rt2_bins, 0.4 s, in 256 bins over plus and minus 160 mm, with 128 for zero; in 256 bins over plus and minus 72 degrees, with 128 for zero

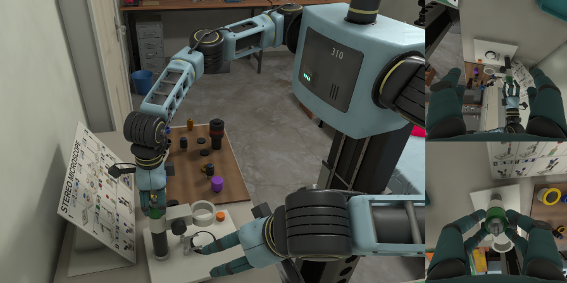R 555 12 228, 0 -1 -100, -22 -98 1, 31, tips 19 -24 131, 19 23 131, -19 23 131, -19 -23 131. L 444 275 347, 6 -54 -84, 99 11 0, 112, tips 19 66 131, 19 -66 131, -19 -66 131, -19 66 131. Base. Camera 623 567 811, -29 -75 -59, -93 36 1

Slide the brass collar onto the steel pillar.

0 128 128 141 128 128 128 155 127 128 128 128 128 128 128 128 128 128 128 128 128 128 128 128 128 128 0 128 128 128 128 128 128 128 128 128 128 128 128 128 128 128
